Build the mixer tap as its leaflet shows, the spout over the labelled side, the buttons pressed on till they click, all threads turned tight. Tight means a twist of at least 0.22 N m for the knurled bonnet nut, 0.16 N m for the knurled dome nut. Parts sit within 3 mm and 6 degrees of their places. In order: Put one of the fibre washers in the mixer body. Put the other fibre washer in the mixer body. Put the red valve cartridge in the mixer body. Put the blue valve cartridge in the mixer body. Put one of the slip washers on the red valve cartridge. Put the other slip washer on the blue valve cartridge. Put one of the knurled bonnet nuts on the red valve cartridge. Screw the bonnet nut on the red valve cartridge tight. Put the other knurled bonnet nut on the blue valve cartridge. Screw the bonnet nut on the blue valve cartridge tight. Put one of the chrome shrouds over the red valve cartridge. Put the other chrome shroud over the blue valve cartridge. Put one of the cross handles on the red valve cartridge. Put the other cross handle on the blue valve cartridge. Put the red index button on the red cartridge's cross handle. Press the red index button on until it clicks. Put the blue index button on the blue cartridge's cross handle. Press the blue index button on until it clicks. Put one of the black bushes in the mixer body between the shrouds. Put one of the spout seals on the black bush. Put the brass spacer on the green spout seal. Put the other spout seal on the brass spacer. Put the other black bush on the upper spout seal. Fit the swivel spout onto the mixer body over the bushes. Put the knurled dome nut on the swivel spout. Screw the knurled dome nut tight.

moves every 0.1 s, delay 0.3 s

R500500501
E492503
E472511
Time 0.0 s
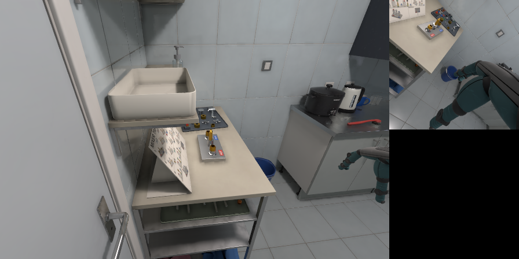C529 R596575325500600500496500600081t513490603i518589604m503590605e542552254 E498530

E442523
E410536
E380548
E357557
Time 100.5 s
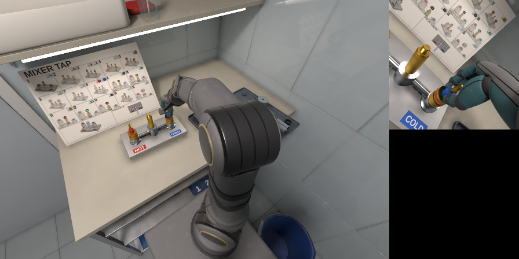C549 R472623378497600501446497584010t512528605i520551606m505551605e511545288 E466550

R500500501
R500499500t503513496i498490497
hold
hold
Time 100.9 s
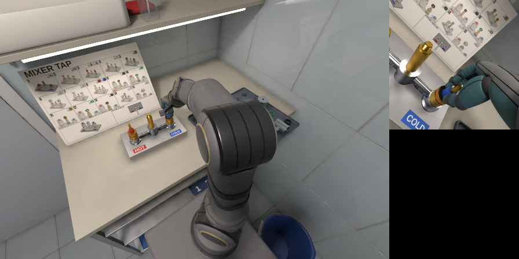C549 R472624378497600501446497584010t512528605i521551606m505550605e511545288 E466550

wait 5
R499500500
hold
hold
hold
R500501500t502507498i499495498m500498499
Rt501500500i500500501m500499500
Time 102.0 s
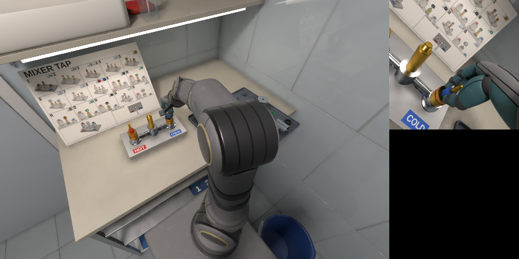C549 R472623377497600501446497584010t512528605i521550606m505550605e511545288 E466550

Rt500499500i500501500m500501500
Rt500498500i500502500m500502500
Rt500498500i500502499m500503500
Rt500497500i500503500m500503500
Rt500493500i499509499m500509500
Rt500488500i499513499m500513500
R500499501t500489500i499512499
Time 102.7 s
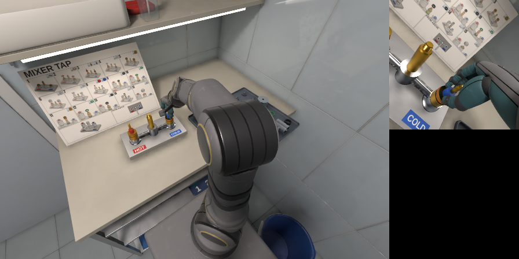C549 R472624377497600501446497584016t512525605i521553606m505553605e511545288 E466550

Ri500507500
hold
hold
hold
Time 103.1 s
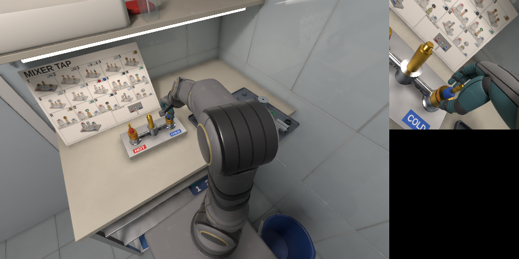C549 R472624377497600501446497584039t512514605i520565605m505565605e511545288 E466550

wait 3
R501498501500501500500
R502494502500503500500
R507491504500506500500
R513490508500509500500
R521491513499513500500
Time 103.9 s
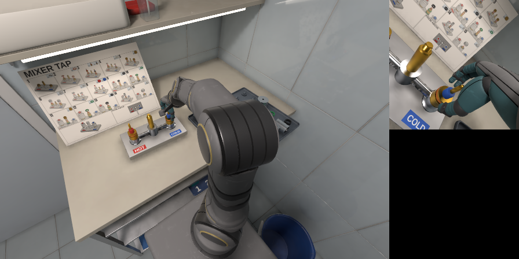C549 R472623377497600501446497584042t512512605i520567606m505567605e511545288 E466550

R530493519499517500500
R537496523499520499500
R543500526500522499500
R545503528500522499500
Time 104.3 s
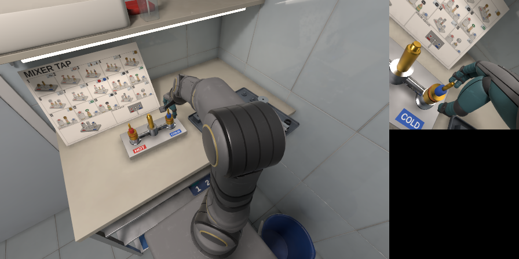C549 R477620380497600501456497590042t512512605i520567606m505567605e513545288 E466550

R547506529500523499500
R548508529500523499500e474507520
R549510529500524499500
R549511529500523499500
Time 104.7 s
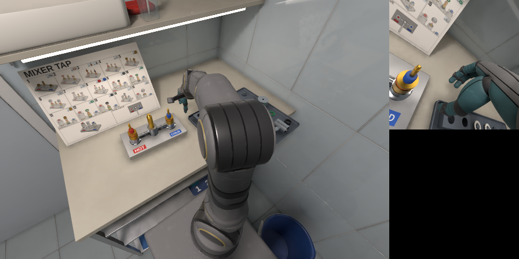C549 R491620388498600501479498598042t512512605i520567606m505567605e508546291 E466550

R548512530500523499500
R547514529500523499500
R545516528500523499500
R541517525500521499500
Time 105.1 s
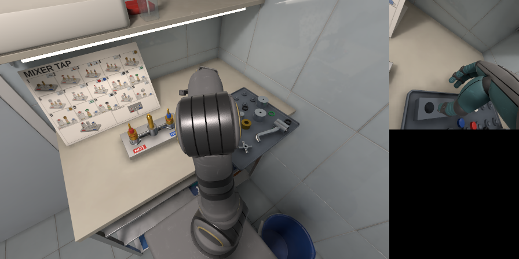C549 R507623397499600501506499600042t512512605i520567606m505567605e500549300 E466550

R536517521500519500500
R528517516500516500500
R520516512500513499500
R512514508500509499500
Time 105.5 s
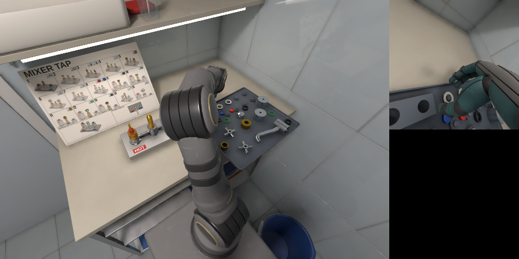C549 R522628406500600501530500595042t512512605i520567606m505567605e494556311 E466550

R506513504
R503510501500503500500
R501507500
R500503500
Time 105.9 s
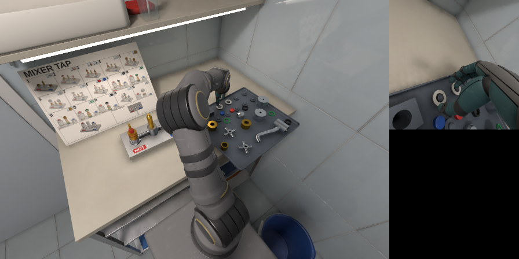C549 R528634410500600500544500590042t512512605i520567606m505567605e492560317 E466550

hold
hold
R500503500
R500506500
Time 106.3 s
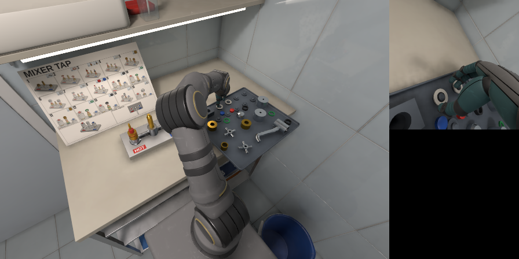C549 R529636410500600500546500589042t512512605i520567606m505567605e492561318 E466550

R500511499
R500514500
R500515500
R500512500
R500508500
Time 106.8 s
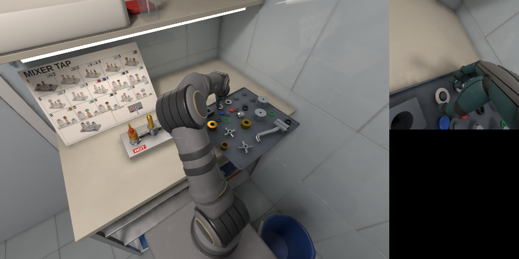C549 R529638410500600500545500589042t512512605i520567606m505567605e492562318 E466550

hold
hold
hold
hold
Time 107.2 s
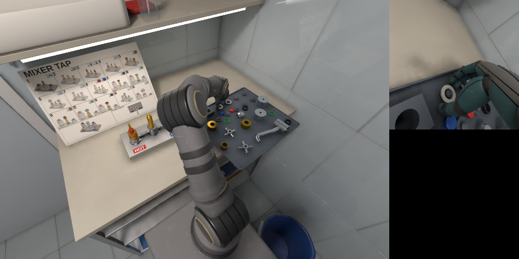C549 R529642410500600500545500589042t512512605i520567606m505567605e492562319 E466550

Rt501506500i500495500m500495500
hold
Rt500506500i500494500m500495500
Rt500505500i500494500m501495500
Rt500505500i500494500m501495500
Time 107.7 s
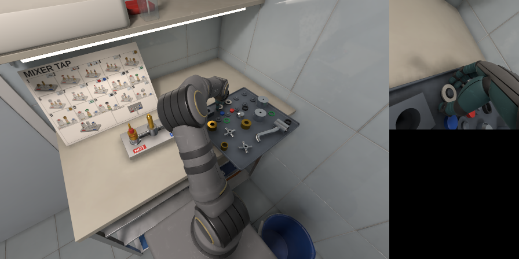C549 R529642410500600500545500589035t513516605i520563606m505563605e492562319 E466550

Rt500505500i500494500m500495500
Rt500501500m500499500
Rt500505498i499497499m500498499
Rt501509498i499497499m500497499
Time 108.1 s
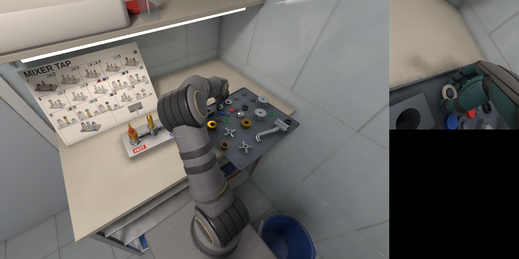C549 R529642410500600500545500589026t513519605i521558606m506559606e492562319 E466550

hold
R500497500t501509498i499496499m500496499
R500491500
R498482499499498500500
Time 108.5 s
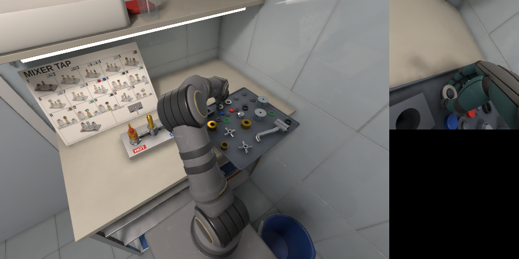C549 R529642410500600500545500589025t513521605i520557606m506559605e492562319 E466550

R495472498499495500500
R487464493498491500500
R476459487497486500500
R465458480496482500500e505478466
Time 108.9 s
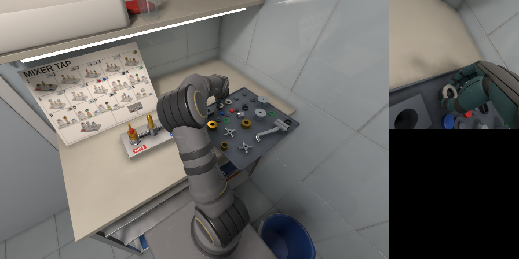C549 R528638409500600500544500590024t513521604i520557606m506559605e492561317 E466550

R457460475495479501500
R452464472495478501500
R448467470495477501500
R446471469495477500500
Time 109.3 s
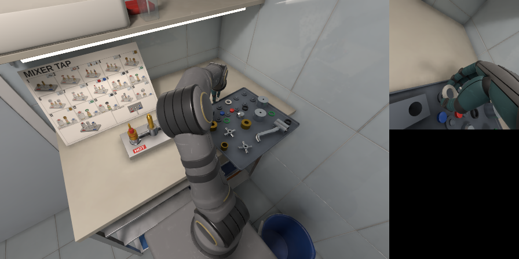C549 R518624404500600496527503596024t513521604i520557606m506559605e494554307 E466550

R444474468494477500500
R444476467494477500500
R443479467494477500500
R442481466495477501500t500507499
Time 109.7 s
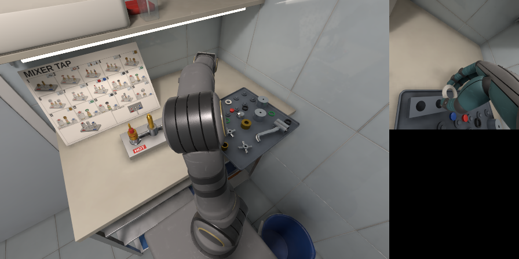C549 R501614394502600491501509600024t513521604i520557606m506559605e500548296 E466550

R441483466496476501500
R442484466496476500500
R442486466497476500500
R442489466497476500500
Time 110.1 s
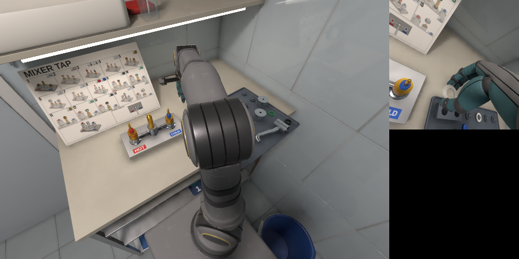C549 R482607383504599487475514596025t513520605i520557606m506559605e507546290 E466550

R442492467498476501500
R443495467499476501500
R445499468501477502500
R450503470503478504500
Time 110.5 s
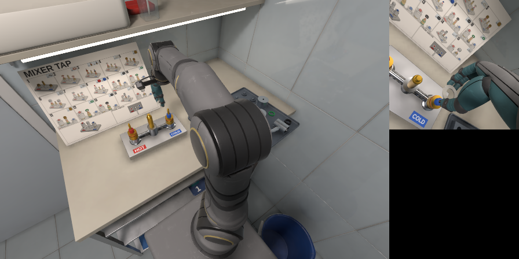C549 R462603372509599486450517585025t513520605i520557606m506558605e508545288 E466550

R457508473506480507500
R467513478508482509500
R477518484508486509500
R486520490507490507500
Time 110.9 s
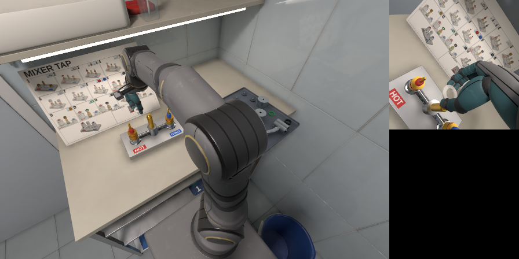C549 R445604362509599491429513569025t513520605i520557606m506558605e508545287 E466550

R493519496504494504500
R497514499
hold
hold
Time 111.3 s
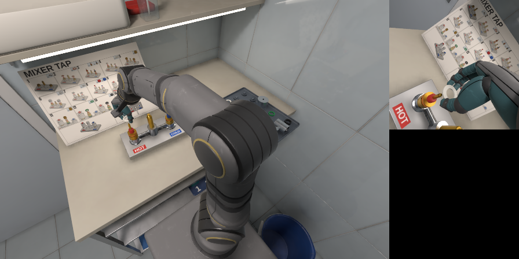C549 R439610358501600500420501560025t513520605i520557606m506558605e510545286 E466550

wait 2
R501503499
R501506498
R501512499
R500516500
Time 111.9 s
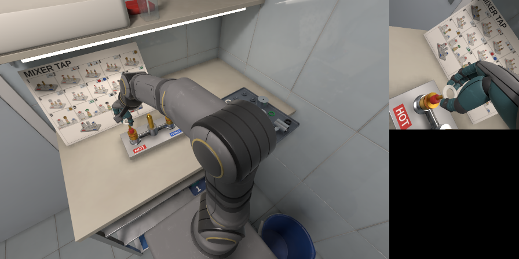C549 R438612358501600500419500559025t513520605i520557606m506558605e510545286 E466550

R500519501
R500521501
R500520501
R501520500
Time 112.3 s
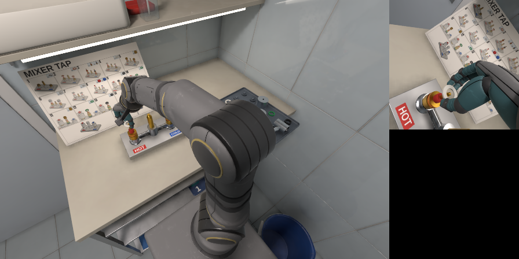C549 R439616357501600500419500559025t513520605i520557606m506558605e508545287 E466550

R501516500
R501513500
hold
R500504501
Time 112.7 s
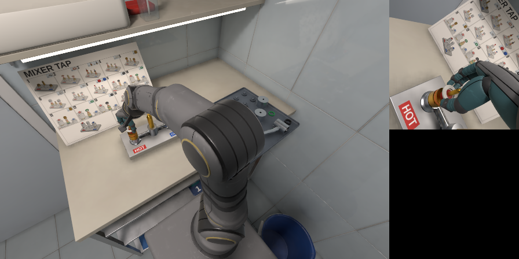C549 R439623357501600500419500559025t513520605i520557606m506558605e505545287 E466550

hold
hold
hold
R500500501500500500500
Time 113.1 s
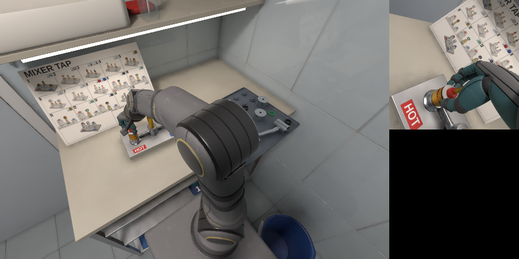C549 R438625357500600500419500559025t513520605i520557605m506558605e504546287 E466550

hold
hold
hold
hold
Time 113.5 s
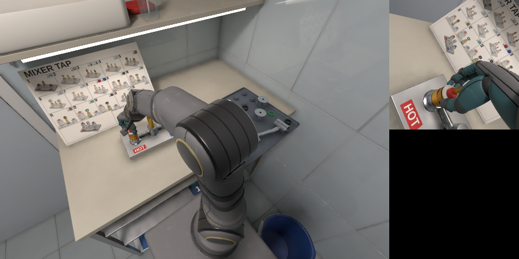C549 R438625357500600501419500559025t513520605i520557605m506558605e504546287 E466550

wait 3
Rt499508498i500497499
Rt500504499i500499499m500498499
R501502500t500499500i500501500m500501500
hold
